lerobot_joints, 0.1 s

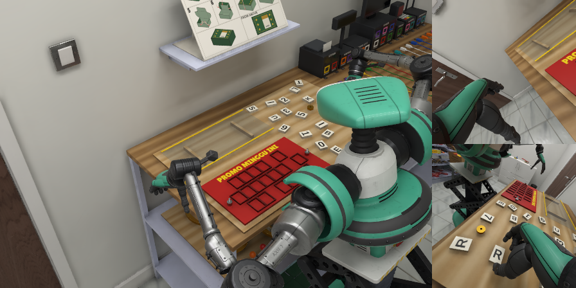R joints -26 113 18 72 147 -99 -100, 410 -469 894, -28 -2 -96, -6 100 -1, 34, tips 15 13 125, 15 80 125, 6 44 74, -10 40 66, -22 39 60. L joints 102 108 -70 126 90 -71 20, 419 414 981, -1 0 -100, -100 0 1, 96, tips 15 12 123, 21 -106 124, 4 -106 125, -13 -107 122, -28 -104 102. Torso joints 164. Base. Camera -387 874 1898, 62 -48 -62, -64 -77 -5
{"right_j1.pos": -25.8, "right_j2.pos": 113.3, "right_j3.pos": 18.2, "right_j4.pos": 71.8, "right_j5.pos": 147.2, "right_j6.pos": -98.6, "right_j7.pos": -100.1, "right_grip.pos": 36, "right_thumb_x.pos": 15.0, "right_thumb_y.pos": 12.7, "right_thumb_z.pos": 124.6, "right_index_x.pos": 15.2, "right_index_y.pos": 80.4, "right_index_z.pos": 125.3, "right_middle_x.pos": 5.8, "right_middle_y.pos": 43.7, "right_middle_z.pos": 74.4, "right_ring_x.pos": -10.0, "right_ring_y.pos": 39.8, "right_ring_z.pos": 66.1, "right_little_x.pos": -21.6, "right_little_y.pos": 38.9, "right_little_z.pos": 59.6, "left_j1.pos": 102.5, "left_j2.pos": 108.4, "left_j3.pos": -69.8, "left_j4.pos": 126.4, "left_j5.pos": 89.7, "left_j6.pos": -70.8, "left_j7.pos": 19.7, "left_grip.pos": 100, "left_thumb_x.pos": 15.1, "left_thumb_y.pos": 12.0, "left_thumb_z.pos": 123.1, "left_index_x.pos": 21.1, "left_index_y.pos": -105.7, "left_index_z.pos": 124.2, "left_middle_x.pos": 4.0, "left_middle_y.pos": -106.2, "left_middle_z.pos": 125.3, "left_ring_x.pos": -12.5, "left_ring_y.pos": -106.9, "left_ring_z.pos": 121.6, "left_little_x.pos": -28.1, "left_little_y.pos": -104.4, "left_little_z.pos": 102.2, "t1.pos": 163.7, "forward.pos": 0.0, "left.pos": 0.0, "turn_left.pos": 0.0}

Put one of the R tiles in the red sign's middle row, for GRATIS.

{"right_j1.pos": -28.0, "right_j2.pos": 113.0, "right_j3.pos": 18.4, "right_j4.pos": 71.7, "right_j5.pos": 146.9, "right_j6.pos": -97.4, "right_j7.pos": -101.7, "right_grip.pos": 36, "right_thumb_x.pos": 15.0, "right_thumb_y.pos": 12.6, "right_thumb_z.pos": 124.6, "right_index_x.pos": 15.4, "right_index_y.pos": 80.6, "right_index_z.pos": 125.3, "right_middle_x.pos": 5.8, "right_middle_y.pos": 43.7, "right_middle_z.pos": 74.3, "right_ring_x.pos": -10.0, "right_ring_y.pos": 39.9, "right_ring_z.pos": 66.0, "right_little_x.pos": -21.6, "right_little_y.pos": 39.1, "right_little_z.pos": 59.6, "left_j1.pos": 102.5, "left_j2.pos": 108.3, "left_j3.pos": -69.8, "left_j4.pos": 126.3, "left_j5.pos": 89.7, "left_j6.pos": -70.9, "left_j7.pos": 19.8, "left_grip.pos": 100, "left_thumb_x.pos": 15.1, "left_thumb_y.pos": 12.0, "left_thumb_z.pos": 123.1, "left_index_x.pos": 21.1, "left_index_y.pos": -105.7, "left_index_z.pos": 124.2, "left_middle_x.pos": 4.0, "left_middle_y.pos": -106.2, "left_middle_z.pos": 125.3, "left_ring_x.pos": -12.5, "left_ring_y.pos": -106.9, "left_ring_z.pos": 121.6, "left_little_x.pos": -28.1, "left_little_y.pos": -104.4, "left_little_z.pos": 102.2, "t1.pos": 163.7, "forward.pos": 0.0, "left.pos": 0.0, "turn_left.pos": 0.0}
